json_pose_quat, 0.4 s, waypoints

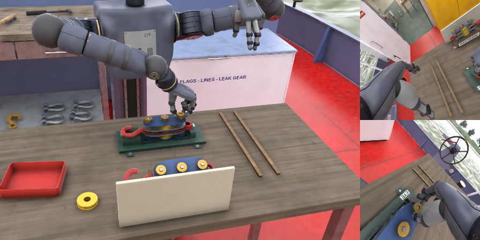R 424 55 98, -1 0 -100, -14 99 0, 21, tips 15 27 125, 24 62 126, 6 63 126, -10 40 66, -21 39 60. L 405 274 331, 0 0 -100, -100 0 0, 96, tips 15 12 123, 23 -106 124, 6 -106 125, -10 -40 66, -21 -39 60. Base. Camera 1387 -341 734, -78 32 -54, 35 93 4
{"right": {"position": [0.424, 0.055, 0.098], "rotation": [0.004, 0.072, -0.997, -0.001], "gripper": 0.021, "thumb": [0.015, 0.027, 0.125], "index": [0.024, 0.062, 0.126], "middle": [0.006, 0.063, 0.126], "ring": [-0.010, 0.040, 0.066], "little": [-0.021, 0.039, 0.060]}, "left": {"position": [0.405, 0.274, 0.331], "rotation": [0.000, 0.707, -0.707, 0.000], "gripper": 0.096, "thumb": [0.015, 0.012, 0.123], "index": [0.023, -0.106, 0.124], "middle": [0.006, -0.106, 0.125], "ring": [-0.010, -0.040, 0.066], "little": [-0.021, -0.039, 0.060]}, "base": [0.000, 0.000, 0.000]}

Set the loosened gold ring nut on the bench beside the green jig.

{"right": {"rotation": [0.000, 0.146, -0.989, 0.001], "gripper": 0.004, "thumb": [0.016, 0.043, 0.120], "index": [0.023, 0.055, 0.124], "middle": [0.006, 0.058, 0.123], "ring": [-0.010, 0.040, 0.061], "little": [-0.020, 0.039, 0.056]}, "left": {"position": [0.405, 0.273, 0.331], "ring": [-0.010, -0.041, 0.066]}}
